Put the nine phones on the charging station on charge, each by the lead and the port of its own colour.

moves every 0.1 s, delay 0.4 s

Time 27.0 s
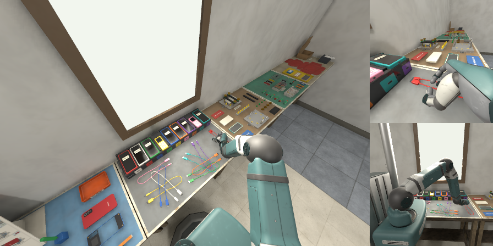C550 R560699388454571554575498566007t517531606i518561607m506543574e560588298 E552550

R493509493500499500500
R491504490500499500500
R493503492500499500500
R495504495
R497504498
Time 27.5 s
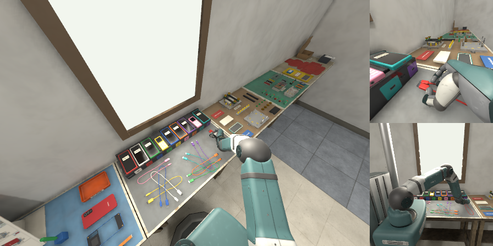C550 R557705396453571552573498568008t517531606i518563607m506543574e558596300 E552550

hold
hold
hold
Rt500505500i500496500
hold
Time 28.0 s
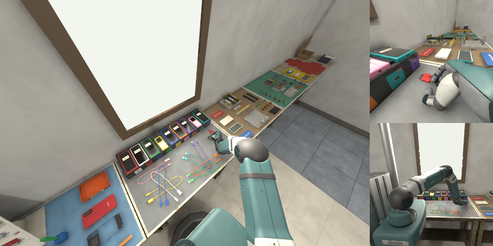C550 R555706394452571552573498569008t517531606i518563607m506543574e557596300 E552550

Ri500496500
Ri500495500
hold
Rt500501500i500495500
Rt500497500i500495500
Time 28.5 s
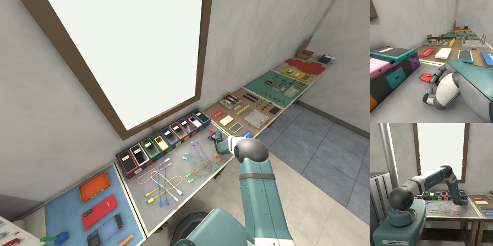C550 R554706394452571552573498569002t517535606i518560607m506543574e557596300 E552550

hold
Ri501495499
R500503500i501495499
R500505500
R500506500t501502499i500499499
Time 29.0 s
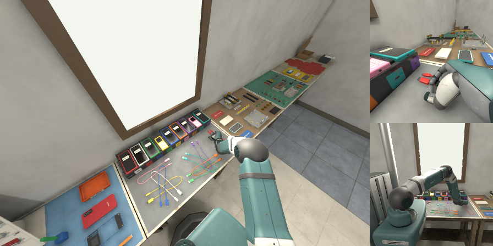C550 R554706394452571552573498569000t517534606i519553608m506543574e557596300 E552550

R500506499t501509496i501494496m500500498
R500506499t502516492i502489492m500500497
Rt502519490i503485489m500500497
Ri503485489m500500497
Rt502517490m500500497
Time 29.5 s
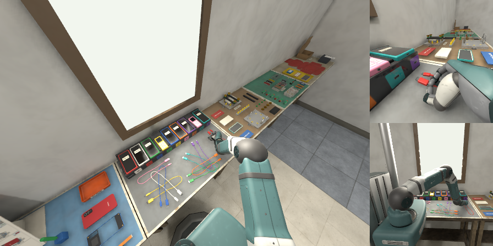C550 R555707394452571552573498569000t518536605i520549606m506543574e557597301 E552550

R500500500500500500500t503518490i504484488m500500497
R500499499m500500497
R499498498499500500500t503518489i504483487m500500497
R496497495t503518488m500500497
R493495493499499501500t503519488m500500497
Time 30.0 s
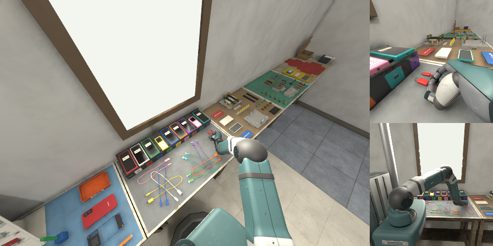C550 R555707394453571552573498569000t518539605i520548606m506543568e557597301 E552550

R489497489i504483486m500500497
R487499487500498500500m500501498
R487501488500498500500
R489502490500498500500t502514492i502490492
R493502494t502510494i502493494m500501498
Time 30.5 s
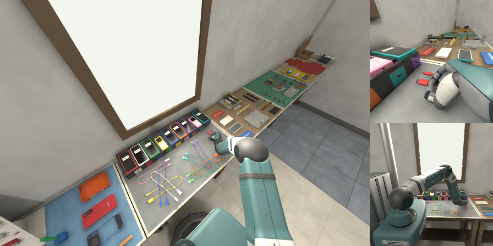C550 R552706391452571551572499569000t518539606i520548607m506544564e556594300 E552550

Rt501507495i501496495m500501497
Rt501505496i501498497
Rt500500499i500501500m500501497
Rt500499500i500502501m500501499
Rt500495501i500506502m500499503
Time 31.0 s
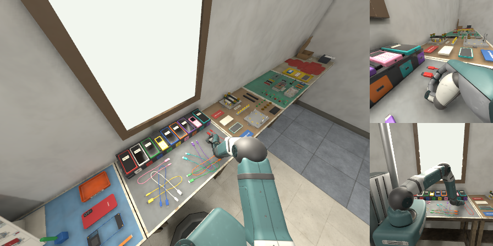C550 R548706387450571550570499571000t518539605i520549606m506545561e554593300 E552550

Rt500490501i499513501m500497507
Rt499487502i497517501m500496511
Rt500490502m500499510
Rt500495500m500501507
Rt500499499m500501504
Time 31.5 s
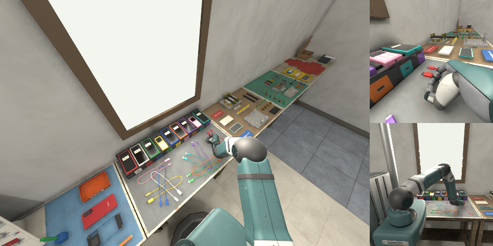C550 R548706387450571550570499571005t517532606i520559608m506544564e554593300 E552550

Ri500500499
hold
hold
R500501500t500501500i500499500
hold
R500502500
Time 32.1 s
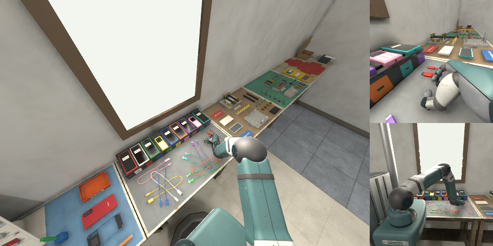C550 R548706387450571550570499571016t517525606i517568607m506543574e554593300 E552550

hold
R500502500
R500502500
R500502499
R500503499
R500504500
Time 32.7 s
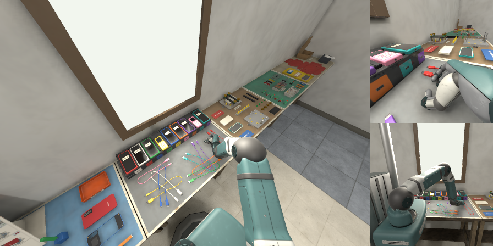C550 R548707387450571550570499571015t517526606i517568608m506543574e554593300 E552550

hold
R500500500t499500501
hold
hold
hold
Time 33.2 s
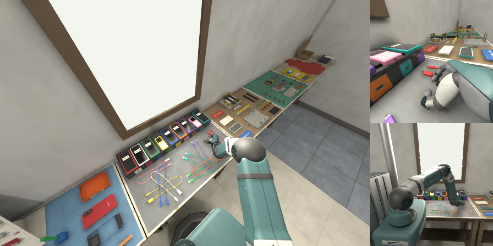C550 R548707387450571550570499571014t518526606i517568607m506543574e554594300 E552550

Rt499500500
hold
R500499499
R500492499
R501484500i499499501
R502477501501500499500
R504474502i500500499
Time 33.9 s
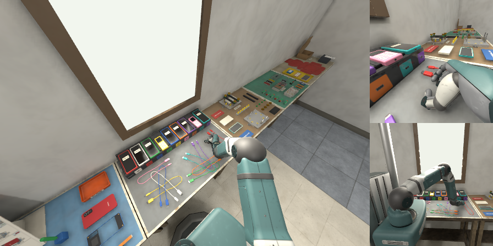C550 R548707387450571550570499571014t517527606i517568608m506543574e554593300 E552550

R510472502501502500500i500500499
R517481497500503500500
R522505486500504500500t501500500
R522524479500504500500
R514520486500503501500
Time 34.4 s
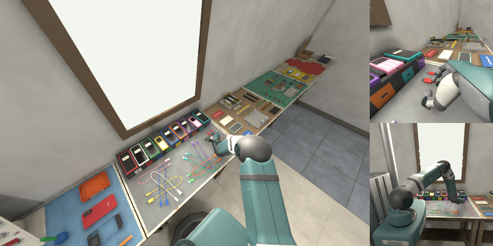C550 R549697387451571551570498571014t517526607i517567608m506543574e555584297 E552550

R505507495
hold
hold
R495500517500499500500t500501500
R488499534500497500500t500507498i501494498m500500499
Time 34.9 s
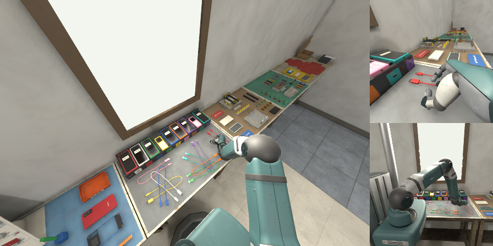C550 R558701381454571554575498567014t517526607i517567607m506543574e559586297 E552550

R485501540500497499500t500502500i500498500m500501500
R487504535500497499500t500508497i501493497m500500499
R493510521t500498500i500501501m500500501
R497515508t500504498i501494498m500500499
R496512497t500496502i499503502m500500501
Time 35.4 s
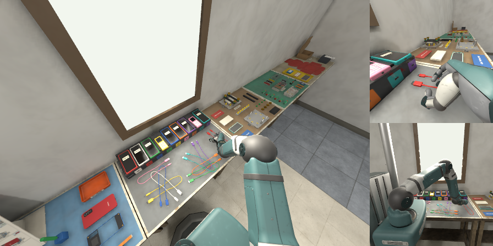C550 R554701392452571552572498569008t518530606i518564607m506543573e557590299 E552550

R493507492500499500500
R493504492
R495505496
R498504498
R499502499500500500500
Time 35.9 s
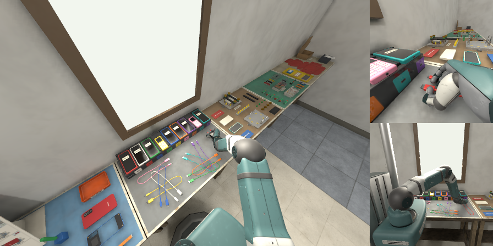C550 R551706397451571551571498570006t518532605i518562607m507543574e555597301 E552550

hold
hold
Rt500505500i501495500
R500504500
R500506500i501495500
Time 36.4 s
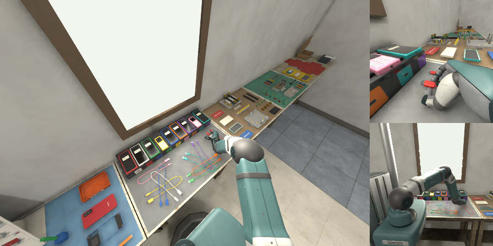C550 R549707395451571551570498571010t518529606i517565608m507543574e555598301 E552550

R500508500i500501500
R500509500t499502498i500495498
R500510499t500509495i502489494m500500497
R500511499t500516491i503482490
Rt500518491i503482490m500500497
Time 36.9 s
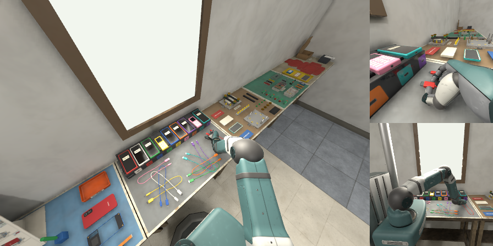C550 R549708396451571551570498571005t519533606i519561608m507543574e555598302 E552550

Rt500518491m500500497
Rm500500497
Ri503482490m500500497
hold
Rt500518490m500500497
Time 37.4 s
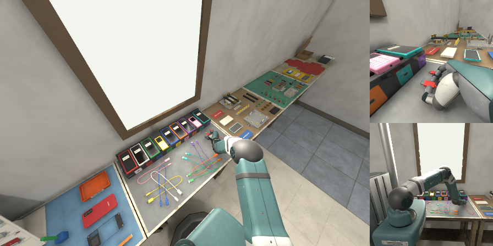C550 R549708396451571551570497571004t520533605i519560607m506543570e555599302 E552550

hold
R499511497501502503500t501522487i505479487m500500497
R499511497504504507500t501522486
R499511497504505508500t501523486i505478486m500501498
R498511497502503506500
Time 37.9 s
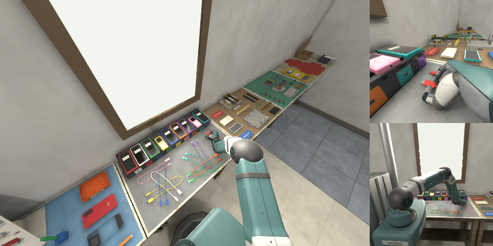C550 R549708396451570552570497571003t520534606i518560606m506543566e555599302 E552550

hold
hold
hold
R498507497t501521487i504480488m501501499
R498500497t501519488i504481489
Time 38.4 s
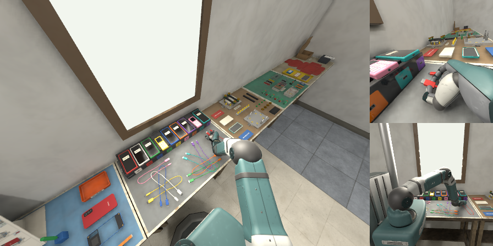C550 R550708397449563558573497568002t519535606i518559606m506544564e555601302 E552550

R496487497498501502500t501517489i504483490
R494471499498500502500t500516490i503483490
R492455501498499500500t500515492i503485492
R490447501498498499500t500511494i502489494m500500499
R489443501498497499500t500507496i501492496
R489443501499497499500
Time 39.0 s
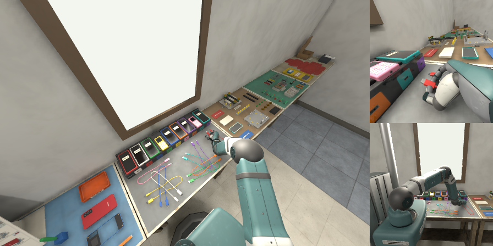C550 R548702395448564557574500568003t519534606i518559607m507545563e554595300 E552550

R487444501499497498500t500508496i502491496
R485444501498497498500t500506497i501493497
R483444501498496499500
R482445501499496499500
R480447501499496499500m500500501
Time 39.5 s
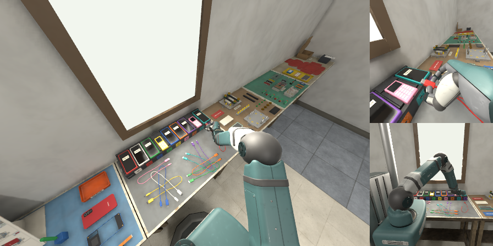C550 R543674396447567553570500571004t519534606i518559607m507545562e552572291 E552550

R478447502499496499500
R476447501499496499500
R475447501499495499500
R475448501499495499500
R477451501500496499500i502492496
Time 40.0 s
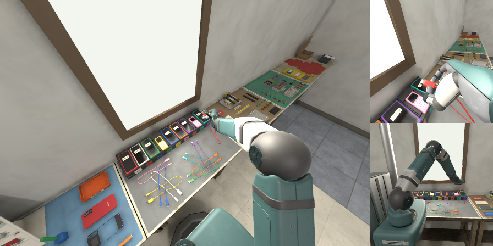C550 R534645396446569547566500575004t519534606i518559608m507545563e549557279 E552550

R484469501500497500500
Ri501493496
Ri501492495
R500501500t500506498i501493496
hold
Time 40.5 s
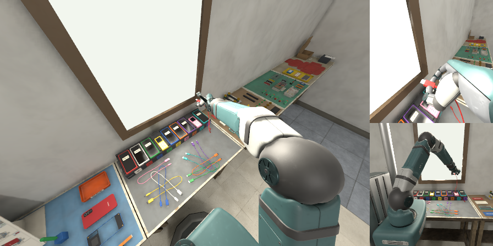C550 R522621397443571543560500580004t519533606i519559608m507545563e546550270 E552550

hold
hold
R501500499500500500500
hold
hold
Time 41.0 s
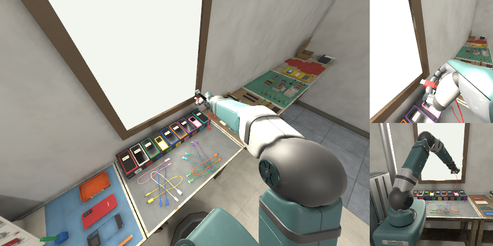C550 R522621397443570543560500580004t519533606i518559608m507545563e546550270 E552550

hold
hold
B497500500
B491500500
B484500500
B477500500
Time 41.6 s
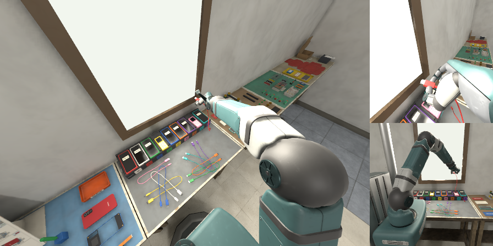C550 R522621397443570543560500580004t518533606i518559608m507545563e546549270 E552550

B471500501
B465500501
B460500501
B454500500
B448500500
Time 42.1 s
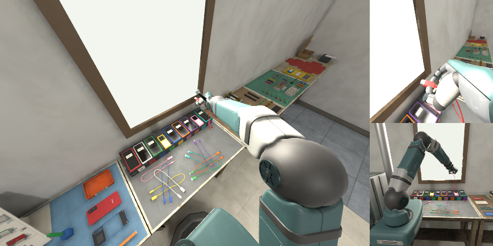C550 R522621397443570543560500580004t518533606i518559608m507545563e546549270 E552550

B443500500
B439500501
B436500501
B432500501
B430500500
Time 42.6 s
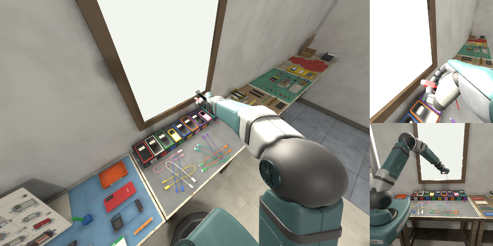C550 R522621397443570543560500580004t518533606i518559608m507545563e546549270 E552550

B426500500
B425500500
B424500501
B424500501
B424500501
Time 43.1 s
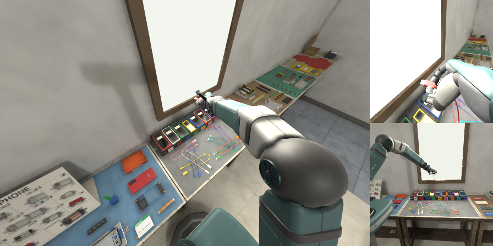C550 R522621397443570543560500580004t518533606i518559608m507545563e546549270 E552550

B425500500
B426500500
B428500500
B430500501
B433500501
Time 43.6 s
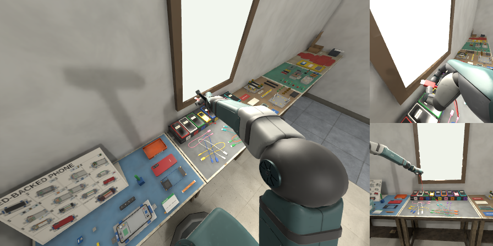C550 R522621397443570543560500580004t518533606i518559608m507545563e549549272 E552550

B436500501
Rt501506498 B440500500
B445500500
R501500501 B449500500
B455500500
